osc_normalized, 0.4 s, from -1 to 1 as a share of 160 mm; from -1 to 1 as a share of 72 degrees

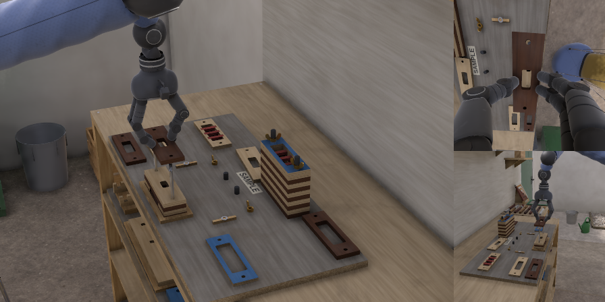R 608 -125 205, 1 1 -100, -100 1 -1, 33, tips 0 -32 177, 15 24 178, -15 24 178. Base. Camera 200 -1721 1025, 30 83 -47, 93 -36 -3

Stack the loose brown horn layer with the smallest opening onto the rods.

[-0.004, 0.002, -0.039, 0.000, 0.000, 0.000, 0.76, 0.000, 0.000, 0.000, 0.000, 0.000, 0.000, 0.000, 0.000, 0.000, 0.000, 0.000, 0.000]
